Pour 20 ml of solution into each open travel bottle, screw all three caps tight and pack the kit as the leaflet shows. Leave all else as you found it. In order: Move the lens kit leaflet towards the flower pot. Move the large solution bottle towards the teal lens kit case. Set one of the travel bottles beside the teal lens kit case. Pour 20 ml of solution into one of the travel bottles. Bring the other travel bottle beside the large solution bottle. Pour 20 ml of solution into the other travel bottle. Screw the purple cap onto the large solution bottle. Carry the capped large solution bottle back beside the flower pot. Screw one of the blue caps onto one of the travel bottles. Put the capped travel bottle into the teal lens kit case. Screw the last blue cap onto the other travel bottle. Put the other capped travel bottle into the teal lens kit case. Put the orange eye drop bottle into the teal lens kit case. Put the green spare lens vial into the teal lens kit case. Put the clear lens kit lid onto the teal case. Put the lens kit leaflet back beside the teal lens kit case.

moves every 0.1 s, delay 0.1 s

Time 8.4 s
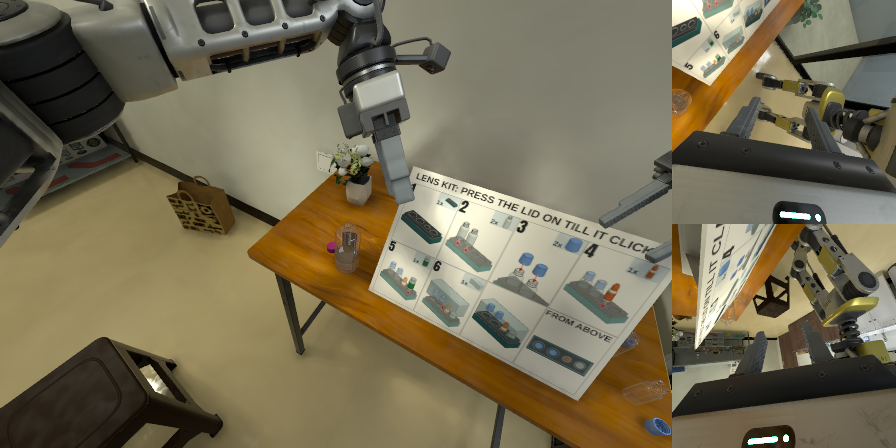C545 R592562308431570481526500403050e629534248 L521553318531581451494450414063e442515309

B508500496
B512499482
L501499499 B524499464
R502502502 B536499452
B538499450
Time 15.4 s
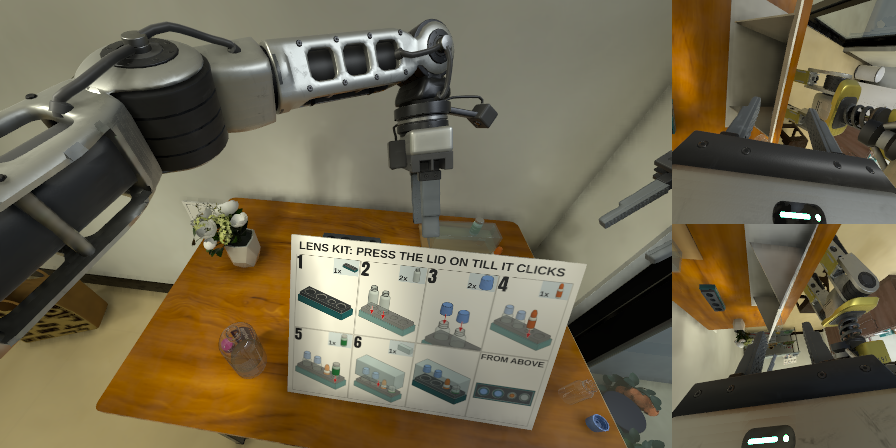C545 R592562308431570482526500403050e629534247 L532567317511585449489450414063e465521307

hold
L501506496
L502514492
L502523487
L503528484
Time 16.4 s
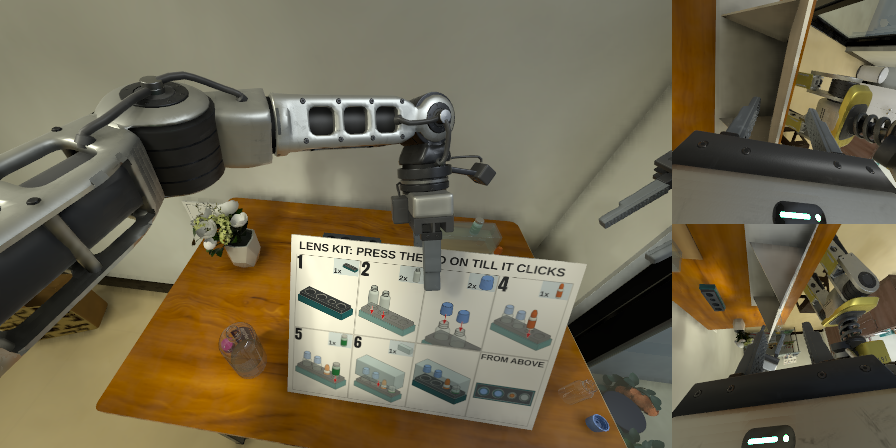C545 R592562308431570482526500403050e629534247 L534586307511585449489450414063e462530308

L501510494
hold
L500501499
L500500499500500500460
L500500500500500500460
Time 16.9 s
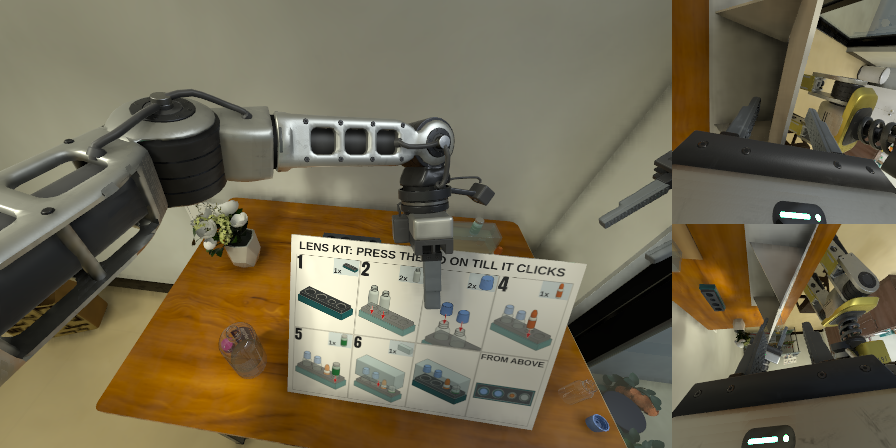C545 R592562308431570482526500403050e629534247 L535589304511585449489450414063e462531308

L500500500500500500460
L500500500500500500477
hold
hold
hold
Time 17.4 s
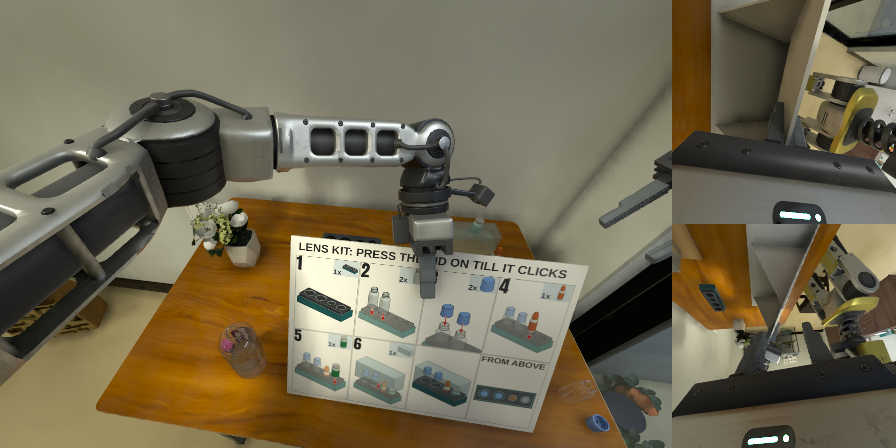C545 R592562308431570482526500403050e629534247 L535590304511585449489450414003e462531308

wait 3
L500498500
hold
hold
L500499500
hold
L500498500
L500494500
L499489500
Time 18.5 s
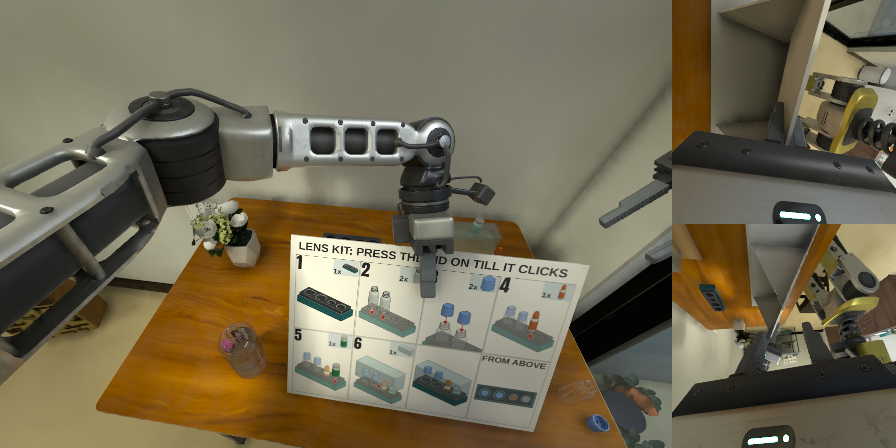C545 R592562308431570482526500403050e629534247 L535589304511585449489450414003e462531308

L497481499500499499500
L493472499500498497500
L485463497500496495500e469479504
L477457496499495492500e456477503
L474454495499494491500
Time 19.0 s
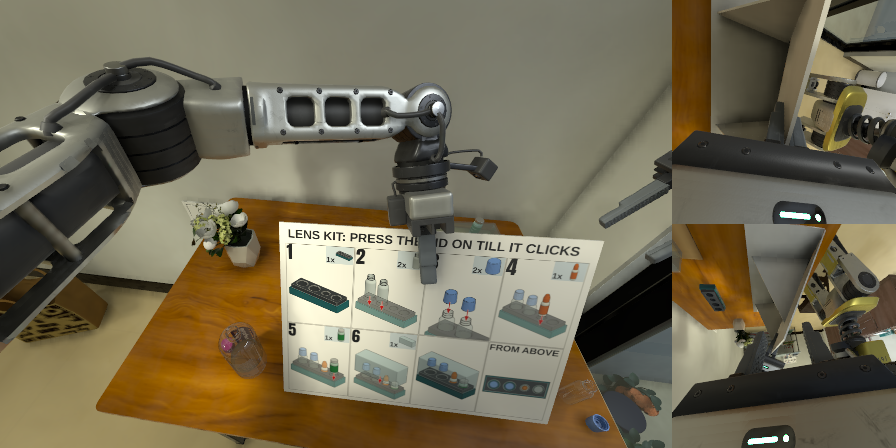C545 R592562308431570482526500403050e629534247 L530575303518585450490451413003e448522310

L473453494499494491500
L474453494500494491500
L474453495500493490500
L473453495499493490500
L473454495499494491500
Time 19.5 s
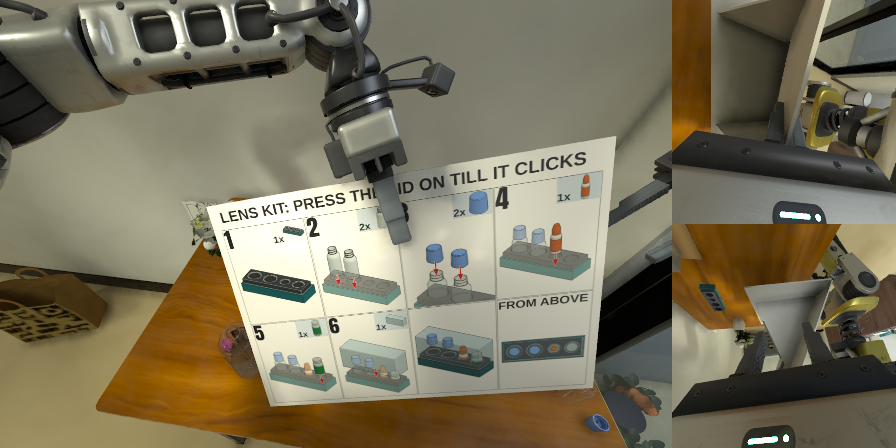C545 R592562308431570482526500403050e629534247 L515549300540580454493453412003e423514305

L475455495500494491500
L477458495500494491500e469490483
L482468496499496493500
L489480498499497496500
L496491500
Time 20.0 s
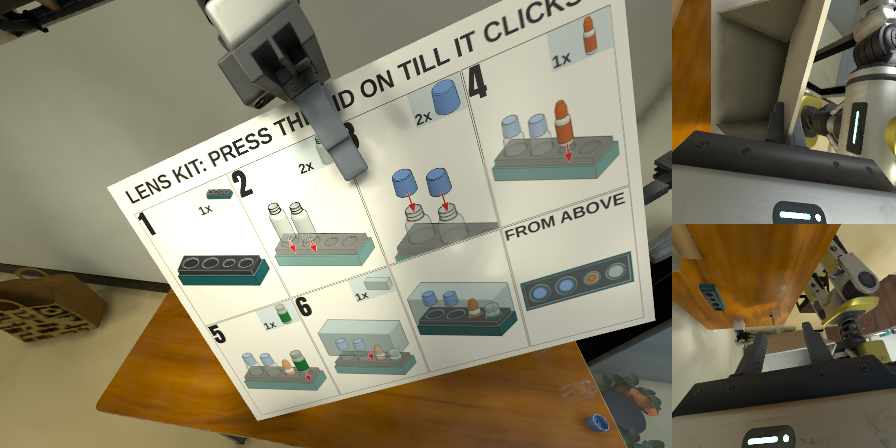C545 R592562308431570482526500403050e629534247 L503529298555573459495454411003e408510297

L499497500500500499500
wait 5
L500500500
hold
hold
hold
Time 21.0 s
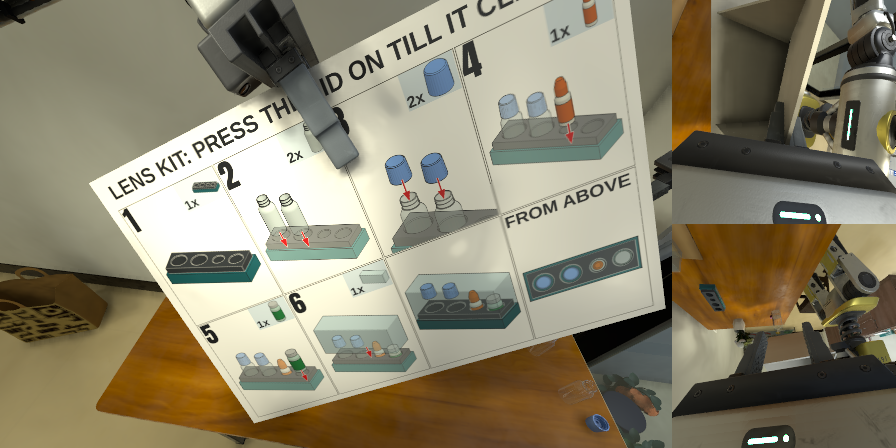C545 R592562308431570482526500403050e629534247 L503528298556572459495454411003e408510297

R490505499505495502503 L490500500500497499500
R477511498511489504506 L478501499500493499500
R463517496519483507500 L463502498500489499500
R453521495525479509504 L453502498499487499500
R448524495527477510500 L449503498499486499500
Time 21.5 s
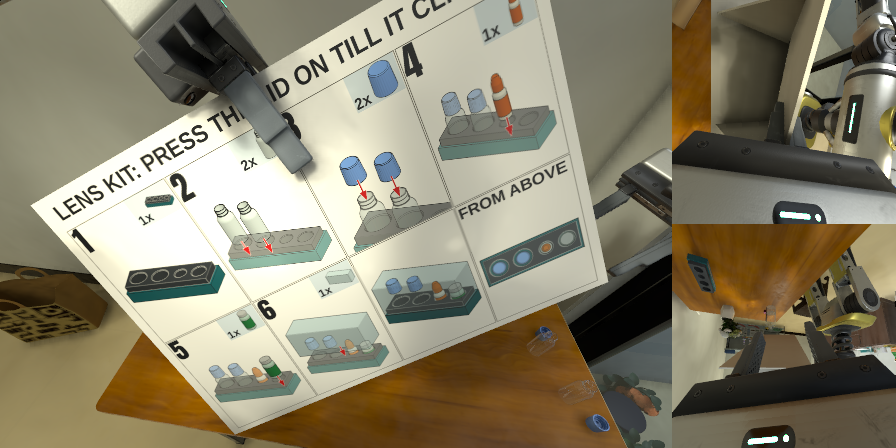C545 R577569307429568483546528416060e629535245 L488529297562572469508454412003e393514286

R448524495527477509504 L449503498500486499500
R448524495528477509500 L449503499500485499500
R448524495529477509505 L449503498500485499500
R448525496529478509500 L449503498500485499500
R448525496529479509504 L448503499500486499500
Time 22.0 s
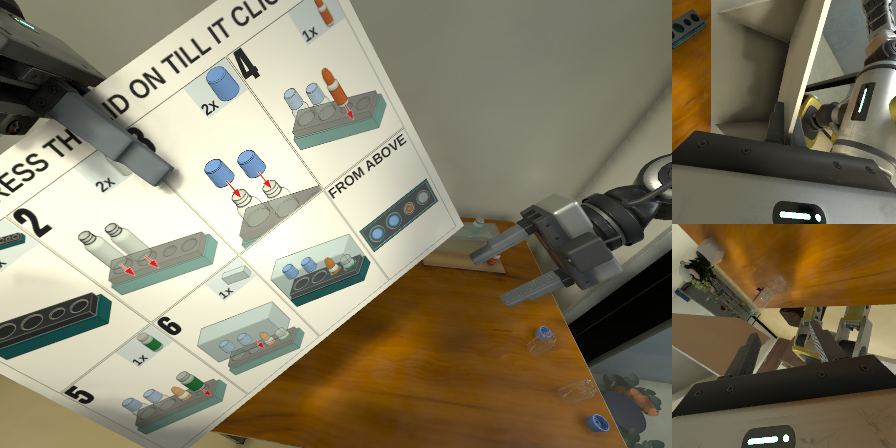C545 R549583304424564486564570468069e627543250 L460531296569571488533454417003e375522258

R448525495530479508500 L448503499500486499500
R448524495530479508504e487524518 L448502499500485499500
R448524495530479508500e483526520 L448502498500485499500
R448525496531480508504e480529519 L449503499500485499500e499514460
R448525496531481507500 L450505499499483500500
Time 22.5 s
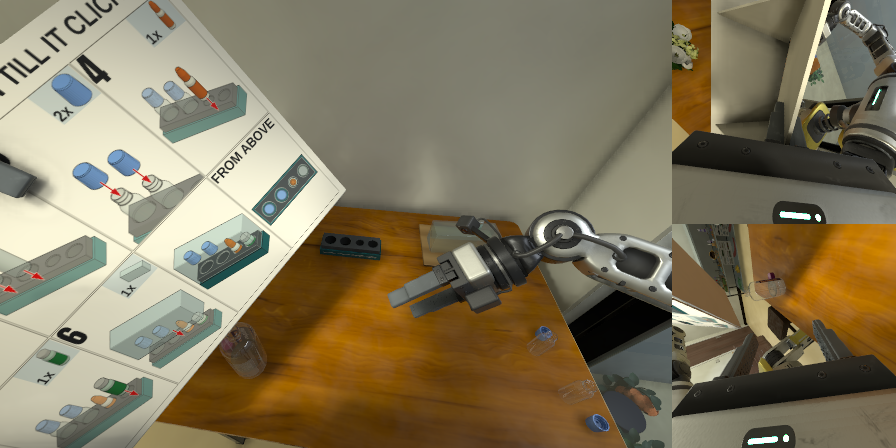C545 R520596301419558489551578536081e618558260 L432533295571570508554454430003e371530232

R448525495531481507504 L450508498499480500500
R449525496532481507500 L452511496499477501500
R449525496532482506504 L455514494498473502500
R448525496532482506500 L459519492497469503500e514512457
R449525495532482506504 L460523490496466503500e517513458
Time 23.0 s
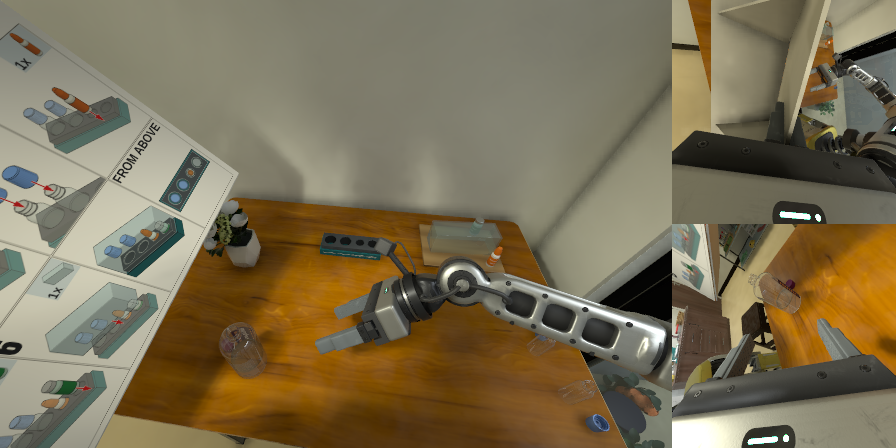C545 R491610298415552492519545587089e601574268 L406540292556574537582455466003e376536209

R451524495531484505500 L461525488495464503500e521510456
R456522496529486504500 L463526487495464503500e523505459
R467516498522490503500 L469526489495469503500e520501468
R480512499513494502500 L476527491494476502500e515499477
R491506500506497501500 L485527494493484500500e508497488
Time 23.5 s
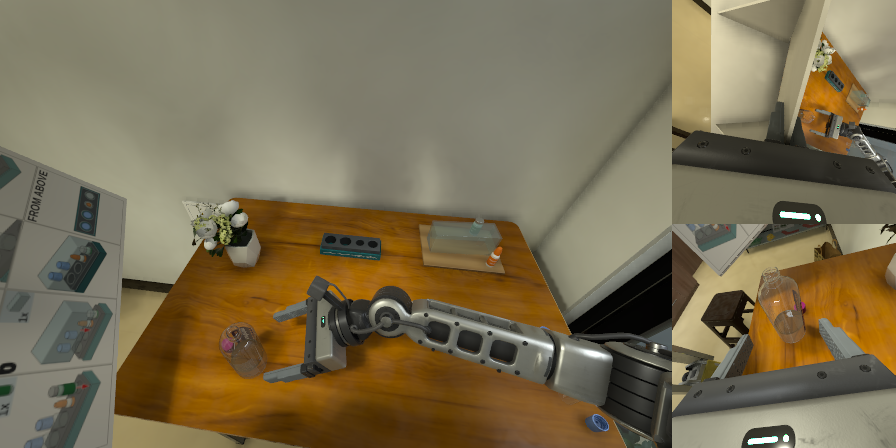C545 R471620296413548495495502600093e585583271 L388555286522581554588460525003e387538190

R498502500502499500500 L493528497493492499500
L502528501493501497500
L509528504493509495500
L516529507493515494500
R500500500 L520529508493518493500e484499525
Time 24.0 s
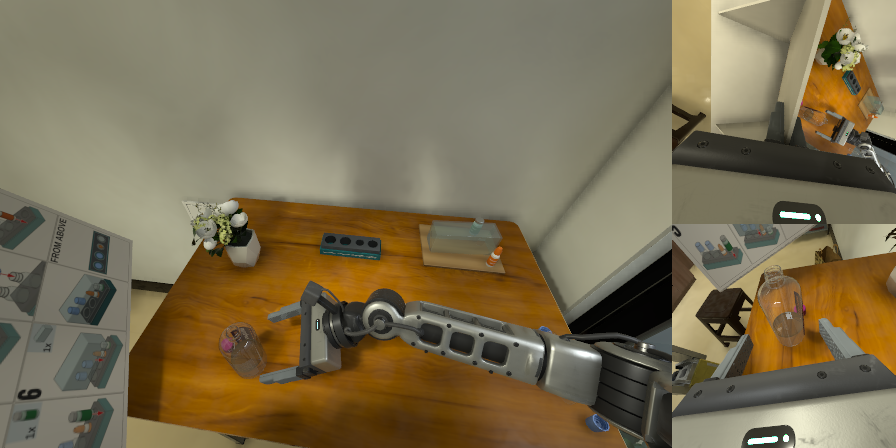C545 R470620296413549495494500600093e585584272 L390571287530586541587458525003e384536194

L521528509493519493500e483500529
L519526508494518494500e485499529
R500500500 L514522506495514495500
L509518504497508497500
L505515503
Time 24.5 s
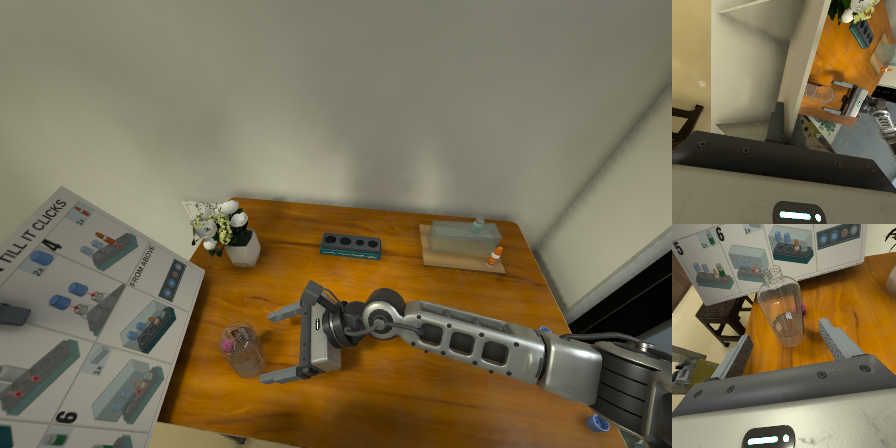C545 R470620296413549495494500600093e585584272 L399585291548585520586450505003e377535208

L503512502500501500500
L502508501
L501504501
hold
hold
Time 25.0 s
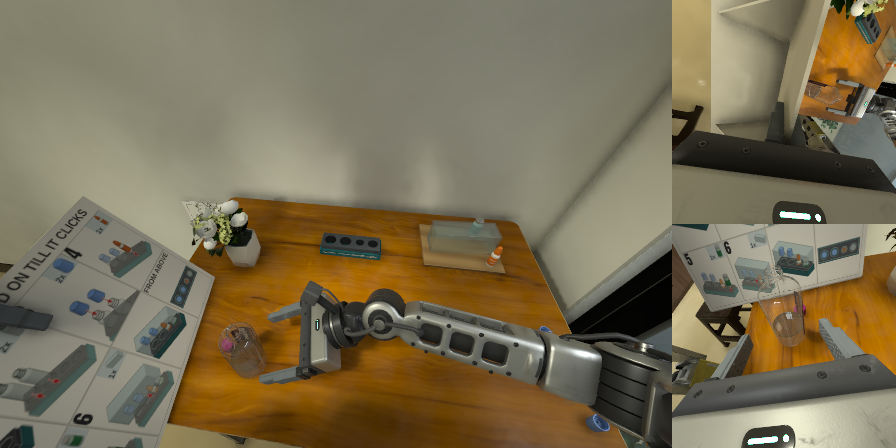C545 R470620296413549495494500600093e585584272 L399589292548585520587450505003e376534209

hold
L500500500500500500540
hold
hold
hold
hold
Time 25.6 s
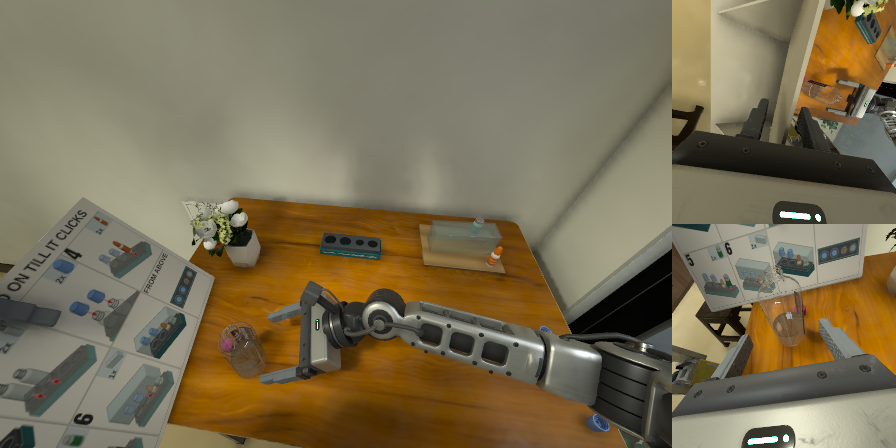C545 R470620296413549495494500600093e584584272 L399589292548585520587450504043e376534209

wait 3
R494504500 L495492498
R486509501 L490483496
R479513500 L485474494e503504492
R475515500 L482468492
R475514500 L481465492
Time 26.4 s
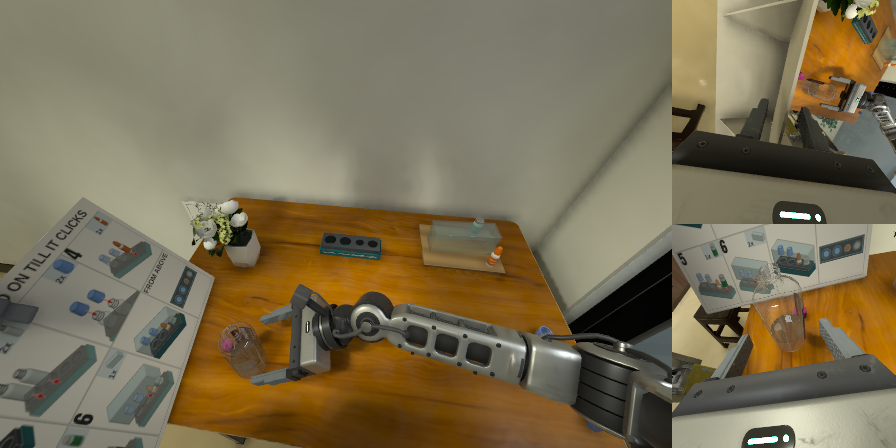C545 R463624296413549495494500600093e576587272 L394581290548585520587450505043e377535207

R479512500 L482468492
R485509499 L486476494
R490505499 L491485497
R495502500 L496493499
hold
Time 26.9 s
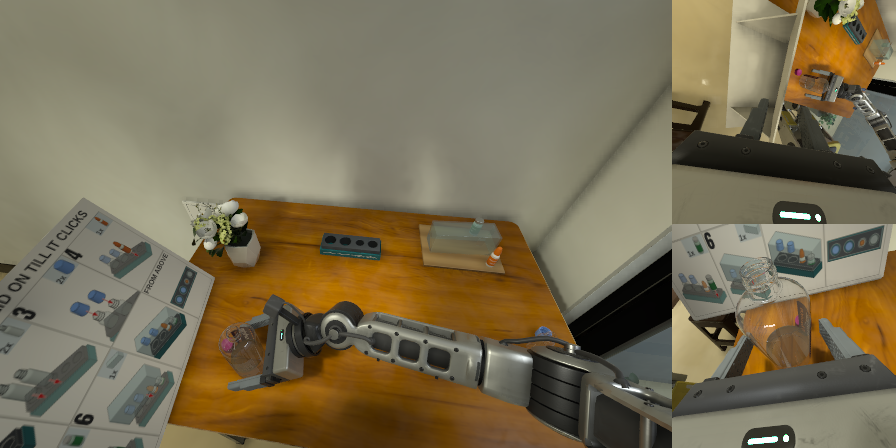C545 R454629296413549495494500600093e568589273 L387568286548586520587450504043e377534207

hold
R500500500500500500460
R501500500500500500460
R500500500500500500460
R500500500500500500460
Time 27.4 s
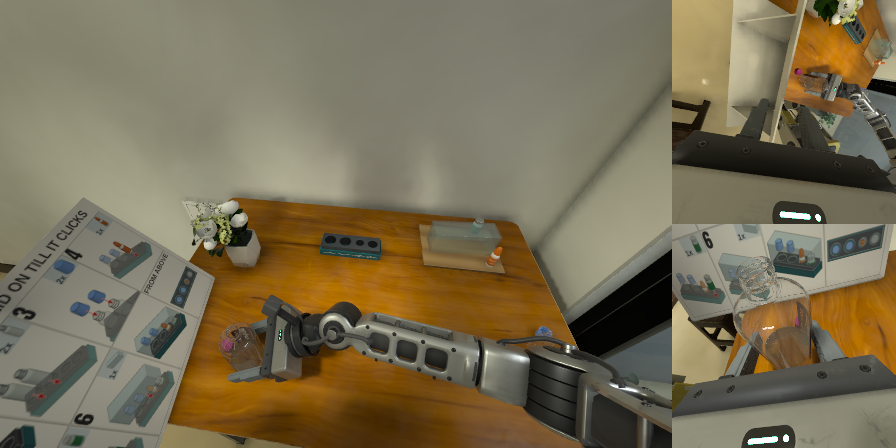C545 R454630296413549495494500600060e568589273 L387567286548586520587450505043e377534207

R500500500500500500490
R500500500500500500490
R500500500500500500490
hold
hold
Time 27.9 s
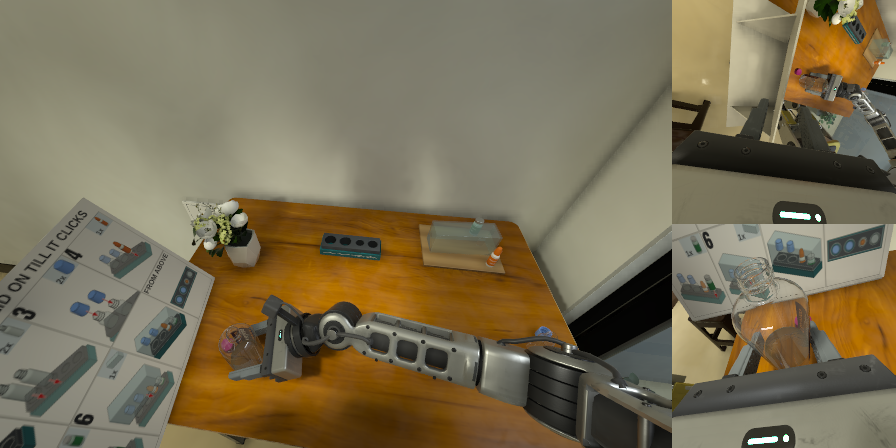C545 R454630296413549495494500600061e568589273 L387568286548586520587450505043e377534207

hold
hold
R501492500 L511492502501504499500
R504484501 L523484504503509499500e497504509
R518484503500499500500 L537480506504514498500
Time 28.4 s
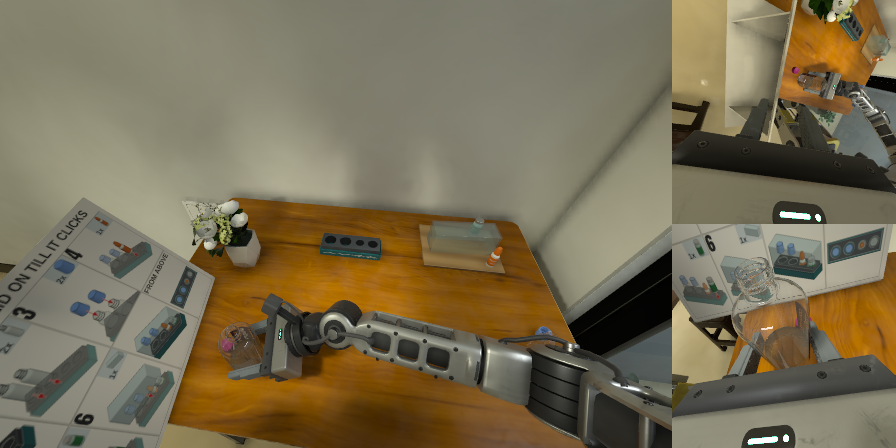C545 R455626296413549495494500600061e570588274 L392564287550585518586450498043e376535208

R535489504500497500500 L547481508506518497505
R547493506500496500500 L552495508506520496500
R553497506500495500500 L552512509507521495507
R556499506500495501500 L552523509508521495500e495500518
R557500506500495501500 L553528509508520494505e495500524
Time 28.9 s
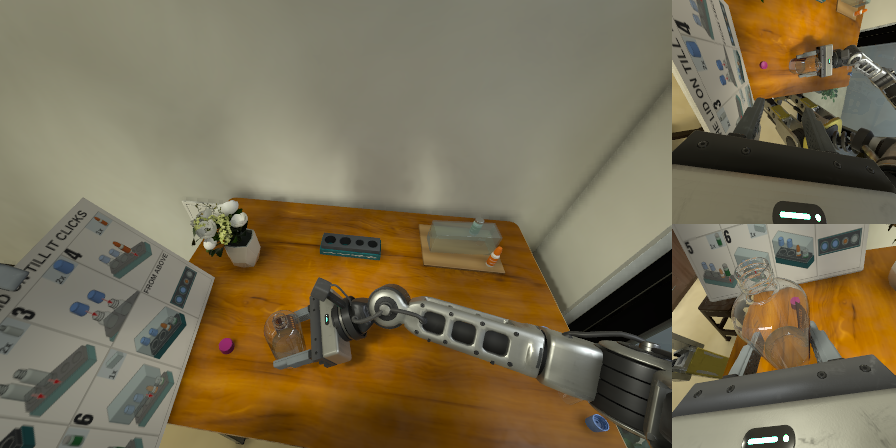C545 R477623299414549490488500599061e585583272 L416563292560580508577446465053e374533216

R557500507500495500500 L553530509508519494500
R556499507500495500500 L552531509509519494505
R556500506499495500500 L552531509510519493500
R556500506499495500500 L553531509510519492505
R555500507500495500500 L553531509510518492500
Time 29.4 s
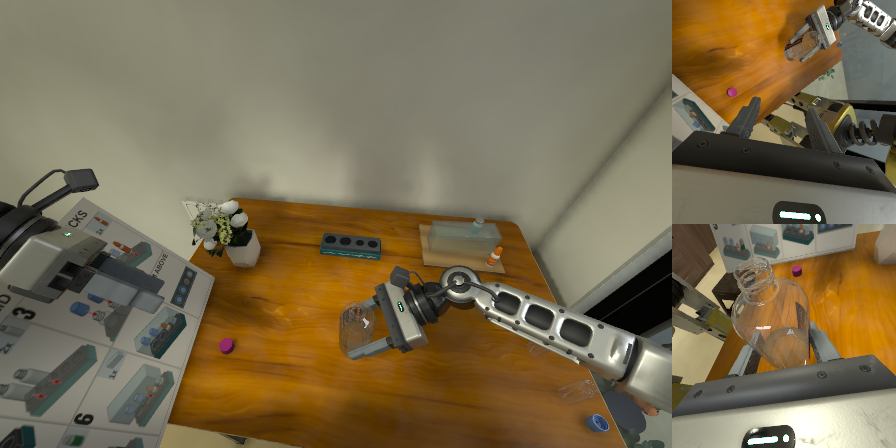C545 R511622303415549481479500598061e605575262 L448581297571571495547448429068e371530240

R552502507500495500500 L552531509511517492505
R536506504 L552530509511517491500
R519510502500498500500 L552530509512517491505
R507513501 L551531510512516491500e528515557
R502513500 L552531510512516490505
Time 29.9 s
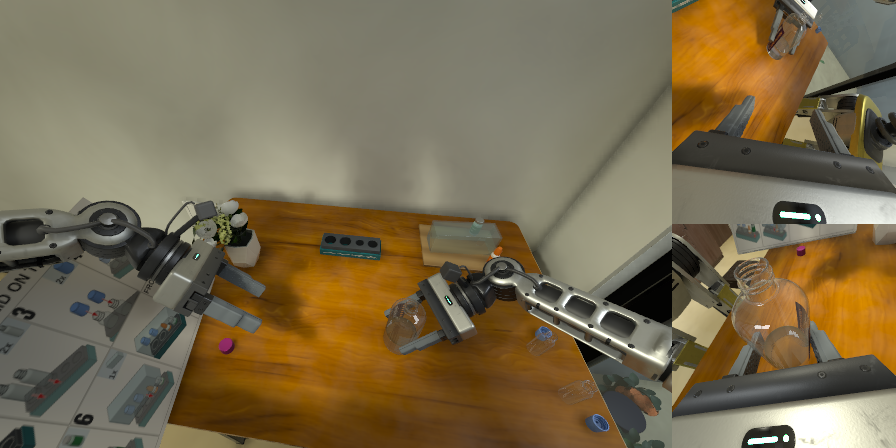C545 R528626305416549477473500596061e608573260 L477597302578561484513460409078e381534272

R500511500 L552531510512515489500
R500507500 L552531509513515489505
L552531509513514489500
L552531510513513488504
L550530510513513488500
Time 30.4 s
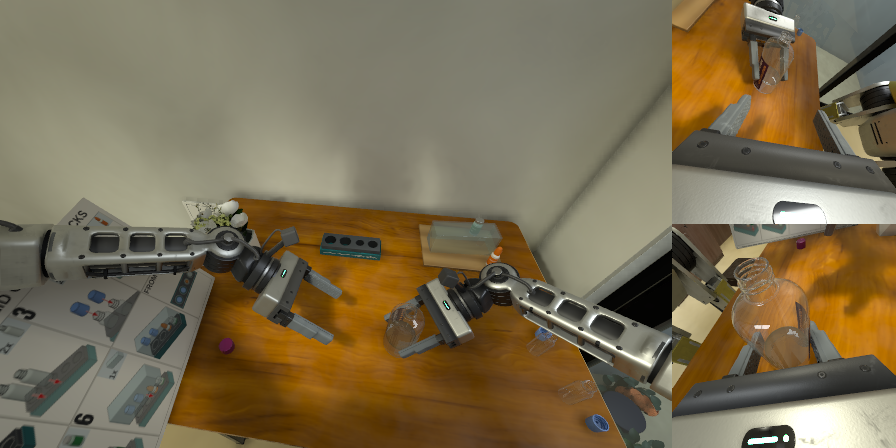C545 R528629305416549477473500596061e607574260 L505613307583548473479482404092e403555290

L546527509512511489500
L535521506509508491500
L522514504506505494500
L509507503
L502503501501500500503
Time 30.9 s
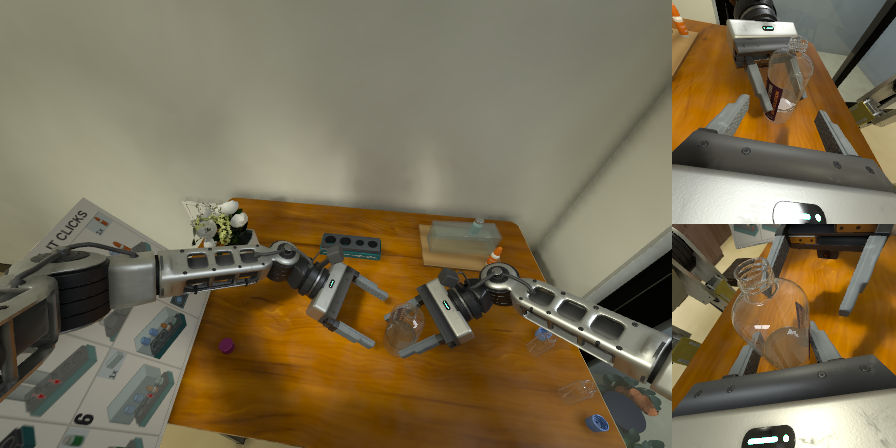C545 R528629305416549477473500596061e607574260 L522623310585540467464500407092e420569293

hold
hold
hold
hold
R500501500500500500522
hold
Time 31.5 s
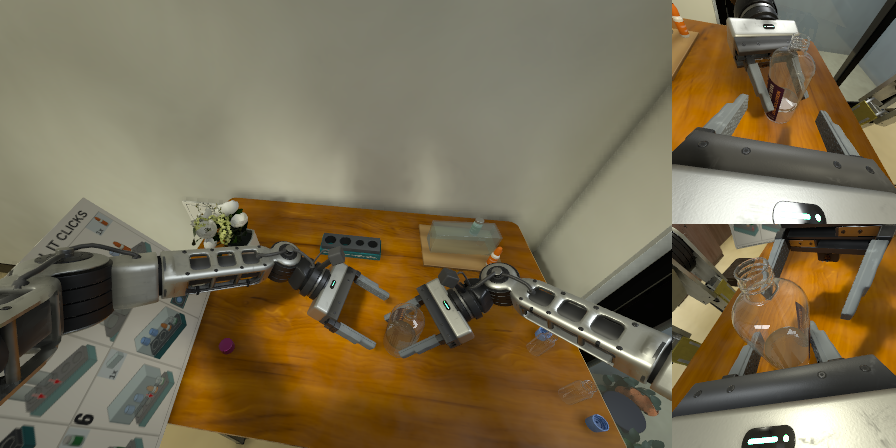C545 R528629305416549477473500596061e607574260 L522623310585541468465500406095e420569293

hold
hold
hold
hold
R507495502
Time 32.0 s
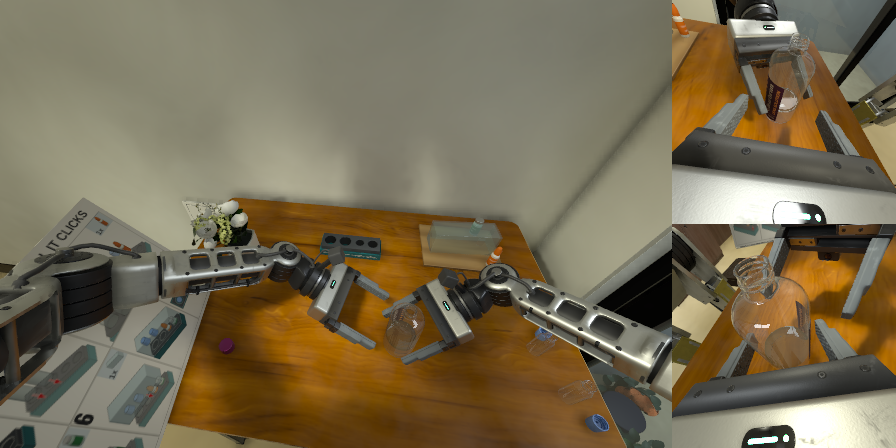C545 R528630305416549477473500596083e607575260 L522623310585541468465500406095e420569293

R517490505
R527484507
R533481508499502499500
R534483504492508497500
R533487498483516494500
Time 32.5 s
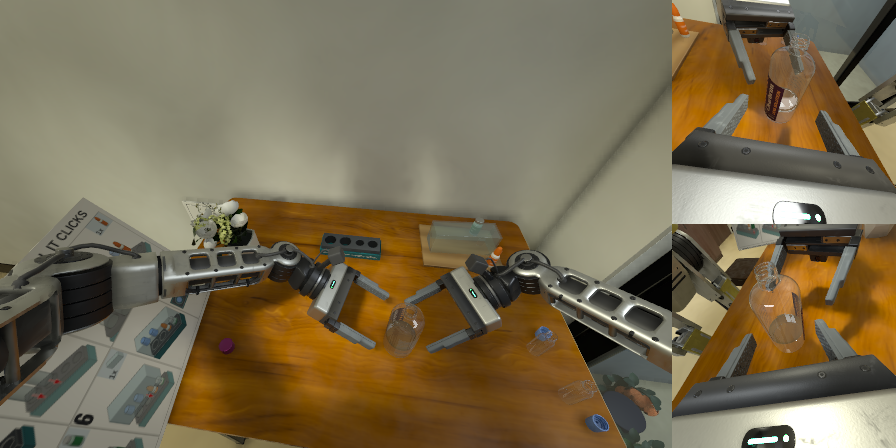C545 R542622308416550479479505598083e614568257 L522623310585541468465500406095e420569293

R532491491474526491500
R530494486467534490500
R529495483464538491500
R530495483464539493500
R530495484464540496500
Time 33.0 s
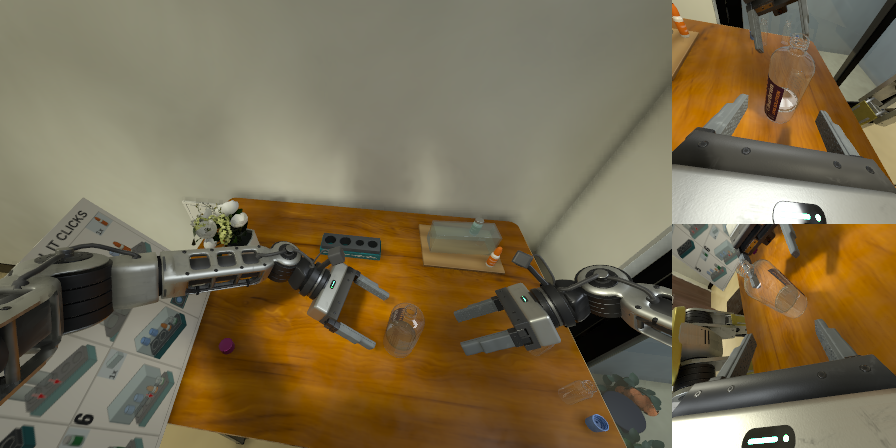C545 R559618301418558500540558571083e626552242 L522623310585541468465500406095e420569293

R530495484465542499500
R531495484466542501500
R531495483466542504500
R530495484468543507500
R531495484469543508500
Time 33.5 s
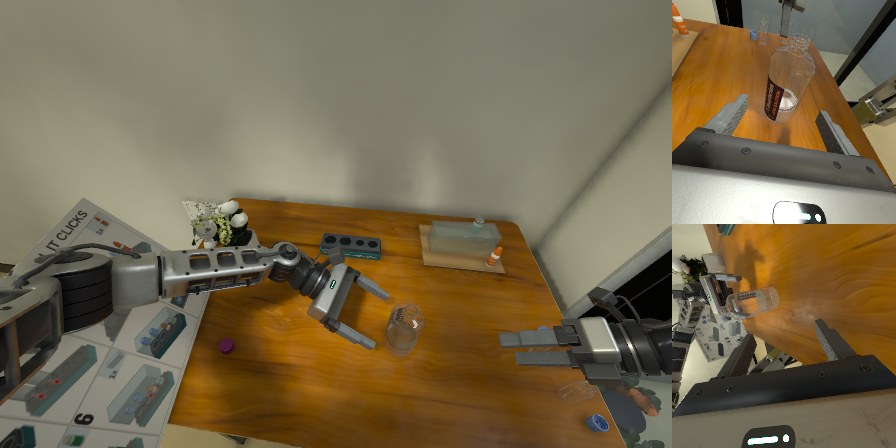C545 R576615292426563525559578478083e631531229 L522623310585541468465500406095e420569293

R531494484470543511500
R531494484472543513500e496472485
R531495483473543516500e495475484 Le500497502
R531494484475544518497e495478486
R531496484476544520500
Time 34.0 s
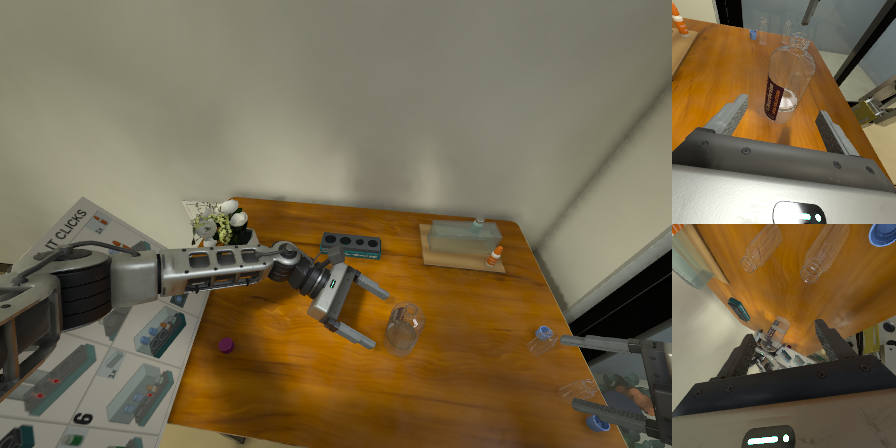C545 R594612283440564547491553416080e629514221 L522623310585541468465500406095e420568293

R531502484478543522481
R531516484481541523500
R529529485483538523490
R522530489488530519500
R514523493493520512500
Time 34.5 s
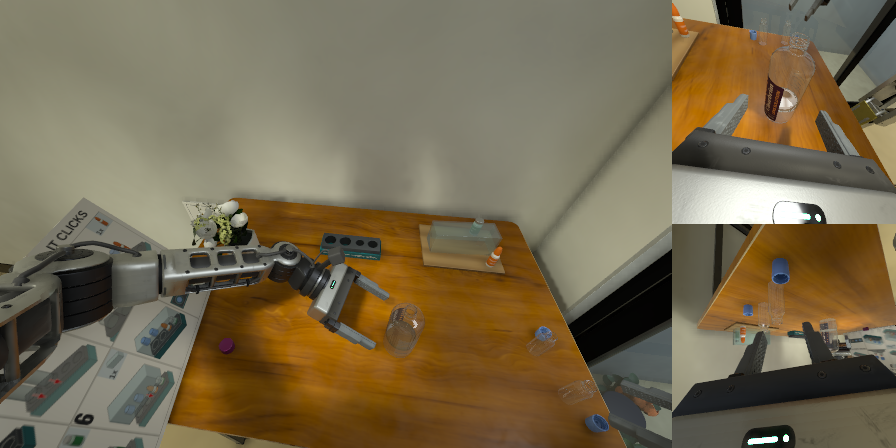C545 R609621275455562564421506438050e630518220 L521623310585541468465500406095e420568293

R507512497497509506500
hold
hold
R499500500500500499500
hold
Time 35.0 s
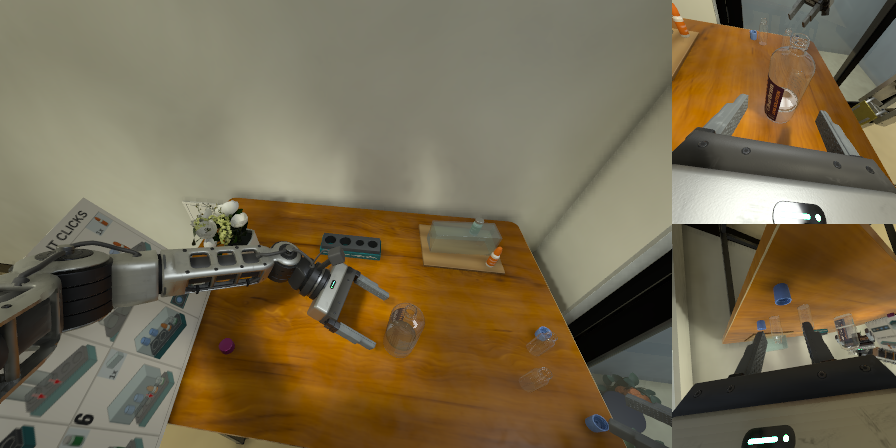C545 R611625274457561566416500445050e630521221 L522623310585541468465500406095e420568293

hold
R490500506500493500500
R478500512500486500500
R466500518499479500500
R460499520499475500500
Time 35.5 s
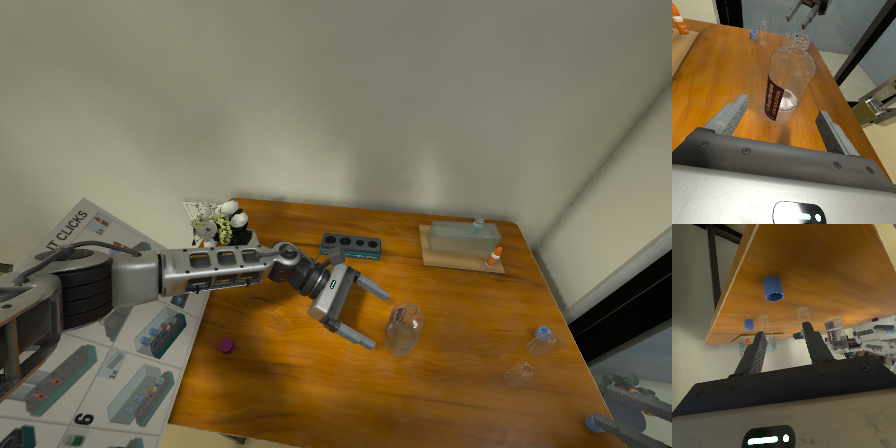C545 R602624279445562556428500430050e630523223 L522623310585541468465500406095e420568293

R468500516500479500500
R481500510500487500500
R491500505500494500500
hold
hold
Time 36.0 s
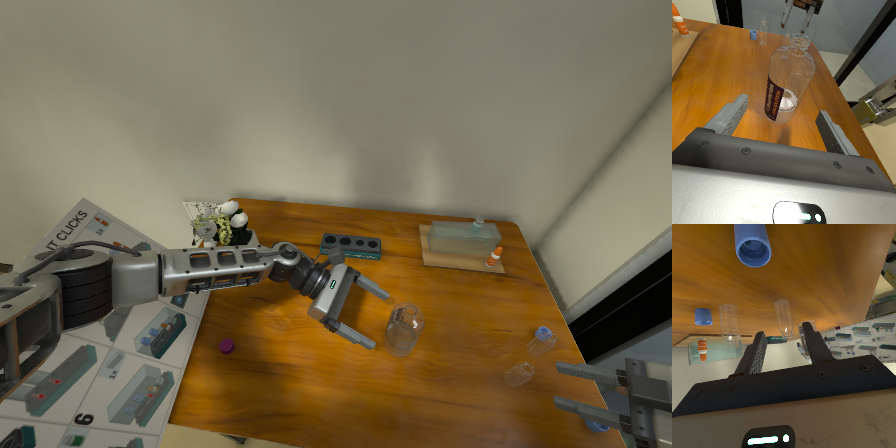C545 R592625284434562543445500416050e631527226 L522623310585541468465500406095e420568293

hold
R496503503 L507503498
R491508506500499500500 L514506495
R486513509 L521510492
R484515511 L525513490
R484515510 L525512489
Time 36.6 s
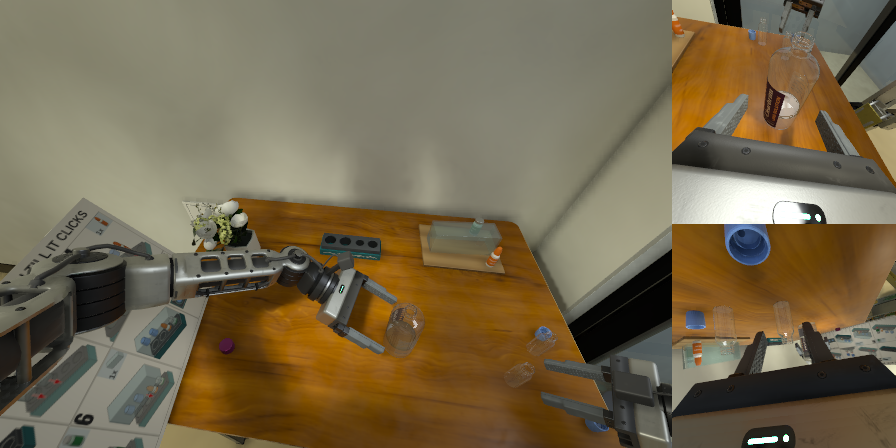C545 R587629287433562542446500416050e631533228 L528626308585541467464500407095e427572293

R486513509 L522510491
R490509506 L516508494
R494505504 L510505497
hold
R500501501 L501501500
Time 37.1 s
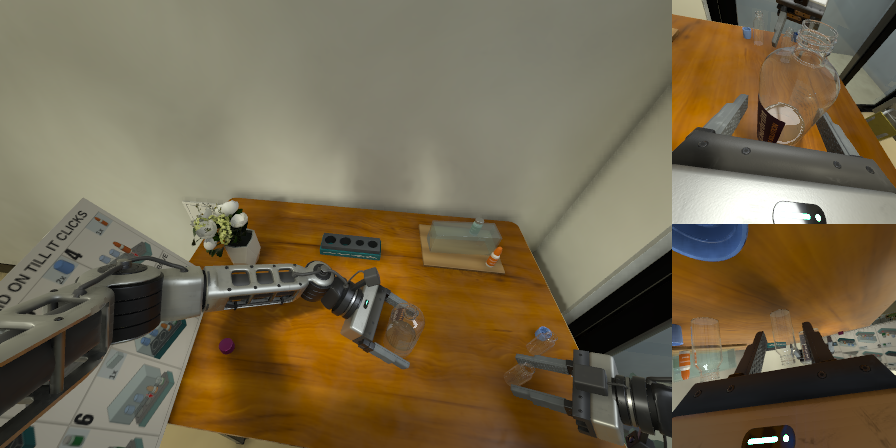C545 R582634290434562542446500416050e630539231 L538630304585541468464500407095e434575293

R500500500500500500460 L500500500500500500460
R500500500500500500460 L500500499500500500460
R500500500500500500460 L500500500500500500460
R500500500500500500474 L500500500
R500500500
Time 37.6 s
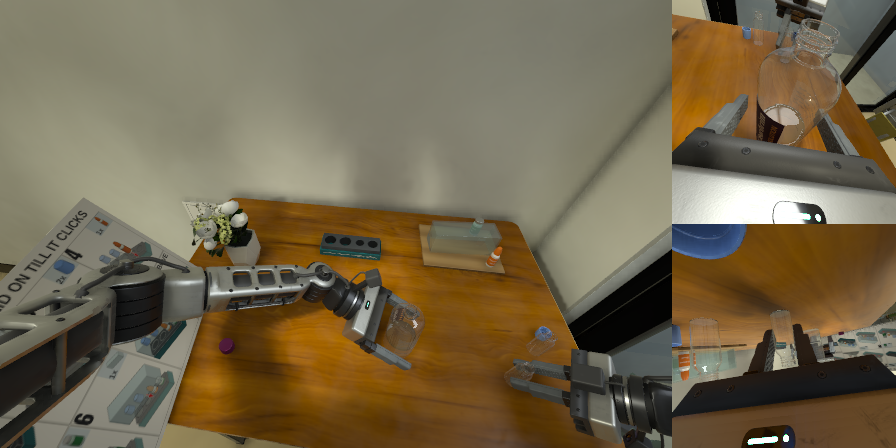C545 R582634291434562542446500416026e630539231 L538631304585541468465500406085e434575293

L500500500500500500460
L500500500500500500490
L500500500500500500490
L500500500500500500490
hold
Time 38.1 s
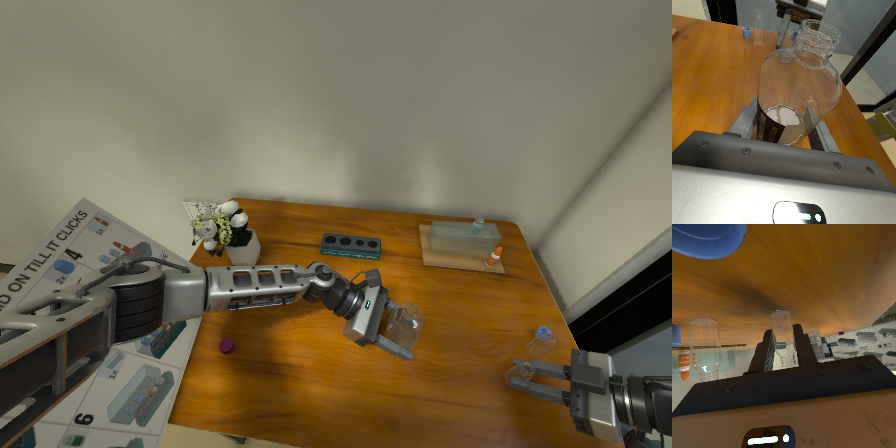C545 R582634291434562542446500416026e630539231 L538631304585541468465500406060e434575293

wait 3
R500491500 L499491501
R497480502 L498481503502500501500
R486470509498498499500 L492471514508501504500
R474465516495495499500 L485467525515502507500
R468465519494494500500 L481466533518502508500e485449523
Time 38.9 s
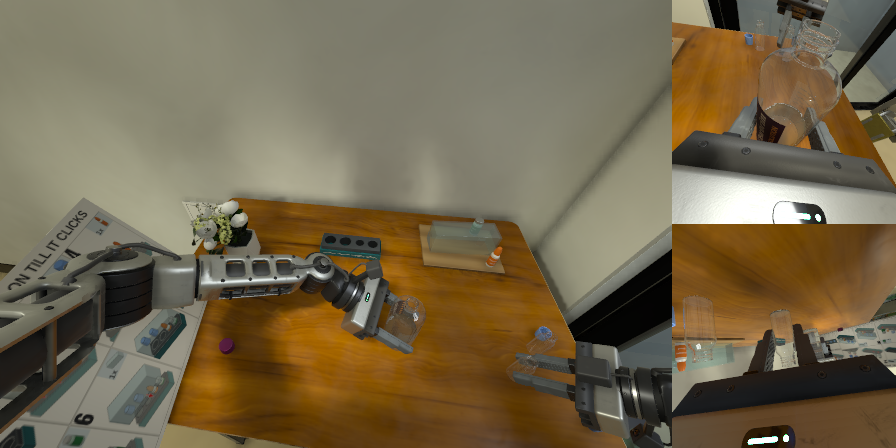C545 R578624293433563539448498415026e631533229 L535621308583547471464506407060e428564299

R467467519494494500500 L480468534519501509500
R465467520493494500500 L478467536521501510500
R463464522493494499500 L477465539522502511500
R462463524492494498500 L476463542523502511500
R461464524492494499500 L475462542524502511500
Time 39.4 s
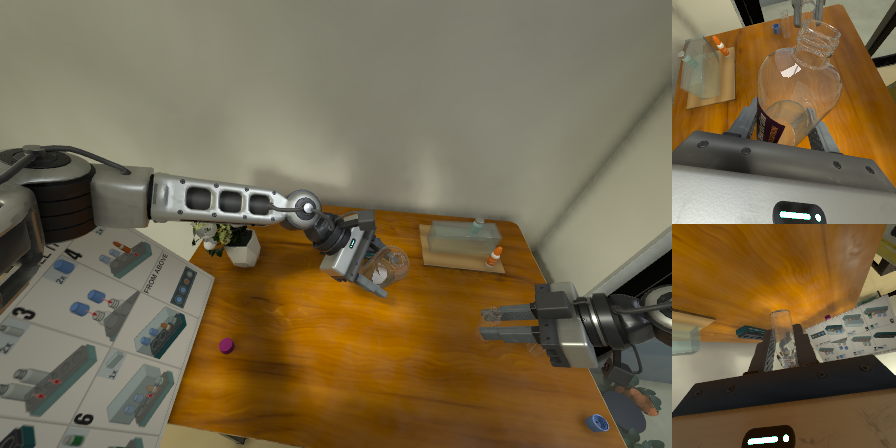C545 R558605304430568523459488410026e630539237 L523603328572569492457534416060e423534306

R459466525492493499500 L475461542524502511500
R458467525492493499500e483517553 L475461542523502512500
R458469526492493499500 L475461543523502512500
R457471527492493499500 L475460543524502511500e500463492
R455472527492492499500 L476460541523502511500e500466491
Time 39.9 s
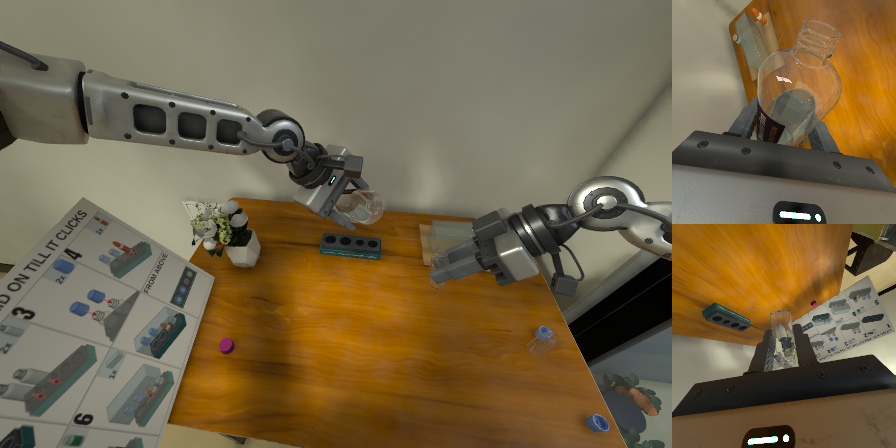C545 R535586318430572503471475408026e619547265 L509581351555580524444557439060e420510303

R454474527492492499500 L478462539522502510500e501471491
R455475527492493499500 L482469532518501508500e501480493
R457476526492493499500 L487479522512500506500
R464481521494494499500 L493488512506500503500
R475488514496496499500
